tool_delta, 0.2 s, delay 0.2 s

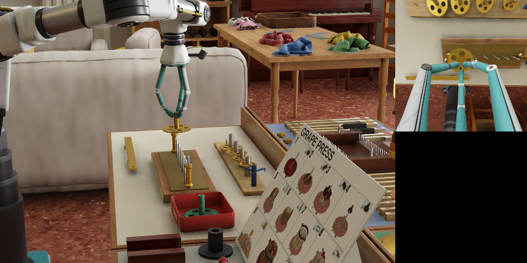R -70 448 1873, 0 100 0, -36 0 -93, 9, tips 0 -11 199, 8 4 200, -10 6 199. Camera 616, 0 26 97, 100 2 0

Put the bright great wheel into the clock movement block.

R502505516499500500491t500508497i491492496m510495497
